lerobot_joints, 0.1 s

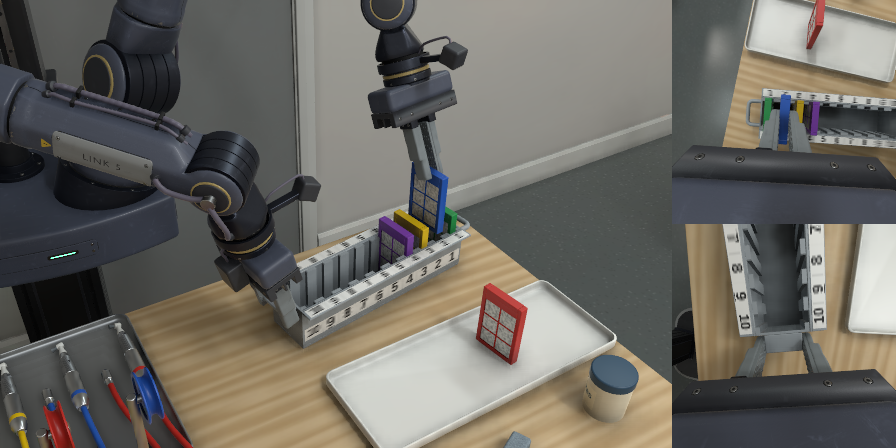R joints -43 81 19 45 -21 64 -50, 420 320 881, -9 24 -97, 94 33 0, 43. L joints 30 4 -26 105 9 36 -45, 331 561 985, 38 15 -91, 33 -94 -1, 11. Torso joints 502. Camera 1086 173 1486, -77 26 -58, 32 95 0
{"right_j1.pos": -43.0, "right_j2.pos": 80.8, "right_j3.pos": 19.1, "right_j4.pos": 45.3, "right_j5.pos": -21.4, "right_j6.pos": 64.1, "right_j7.pos": -50.1, "right_grip.pos": 40, "left_j1.pos": 30.2, "left_j2.pos": 3.8, "left_j3.pos": -25.6, "left_j4.pos": 104.7, "left_j5.pos": 8.8, "left_j6.pos": 35.8, "left_j7.pos": -45.4, "left_grip.pos": 10, "t1.pos": 502.0}

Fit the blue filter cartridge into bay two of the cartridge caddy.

{"right_j1.pos": -43.1, "right_j2.pos": 80.8, "right_j3.pos": 19.1, "right_j4.pos": 45.1, "right_j5.pos": -21.4, "right_j6.pos": 64.3, "right_j7.pos": -50.1, "right_grip.pos": 31, "left_j1.pos": 30.3, "left_j2.pos": 4.1, "left_j3.pos": -25.6, "left_j4.pos": 105.0, "left_j5.pos": 9.1, "left_j6.pos": 35.4, "left_j7.pos": -45.7, "left_grip.pos": 0, "t1.pos": 502.0}
